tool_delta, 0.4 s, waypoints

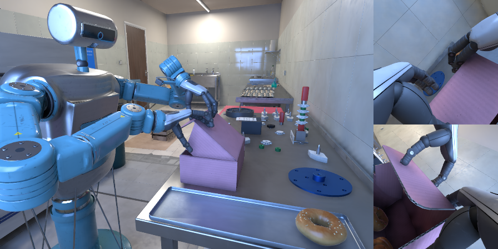R 36 215 667, 66 74 14, 63 -65 43, 89, tips 16 -5 125, 20 98 125, 4 99 125. L 49 172 777, 16 98 -10, -83 19 52, 69, tips 15 -5 125, 21 -88 126, 4 -89 126. Base. Camera 380, 0 26 97, 100 2 0

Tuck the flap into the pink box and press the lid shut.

R494505492500500500499t500499500i501499500m500500500 L498499530514500500471t500498500i500502500m500503500 B500500500
